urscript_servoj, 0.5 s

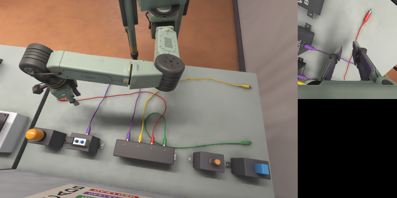R joints 9 109 76 93 72 98 -23, 487 -451 103, 1 -8 -100, -99 -11 0, 30. Torso joints 579. Base. Camera 793 -204 677, -37 8 -93, 24 97 -1
servoj([0.1613, 1.8974, 1.3293, 1.6260, 1.2528, 1.7078, -0.3995])
rq_move(191)
set_torso([0.579])
set_base([0.000, 0.000, 0.0000])

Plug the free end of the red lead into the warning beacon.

servoj([0.3937, 1.8461, 1.3937, 1.4812, 1.3118, 1.6834, -0.0875])
